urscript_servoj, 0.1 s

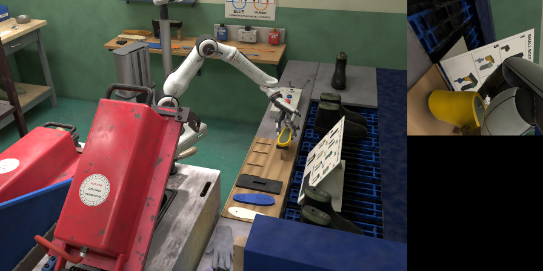R joints -48 32 100 -87 61 47, 606 313 814, 21 -61 -76, 95 32 1, 25, tips 22 32 177, 21 95 178, 9 61 92, -14 58 82, -30 58 75. Torso joints 400. Base. Camera 1408 -1386 1947, -53 67 -52, 79 61 -3
servoj([-0.8376, 0.5510, 1.7442, -1.5128, 1.0732, 0.8207])
rq_move(208)
set_thumb([0.022, 0.032, 0.177])
set_index([0.021, 0.095, 0.178])
set_middle([0.009, 0.061, 0.092])
set_ring([-0.014, 0.058, 0.082])
set_little([-0.030, 0.058, 0.075])
set_torso([0.400])
set_base([0.000, 0.000, 0.0000])

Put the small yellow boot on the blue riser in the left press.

servoj([-0.8383, 0.5377, 1.7432, -1.5050, 1.0799, 0.8028])
rq_move(236)
set_thumb([0.023, 0.057, 0.171])
set_index([0.025, 0.070, 0.171])
set_middle([0.009, 0.062, 0.090])
set_ring([-0.015, 0.059, 0.081])
set_little([-0.030, 0.059, 0.073])
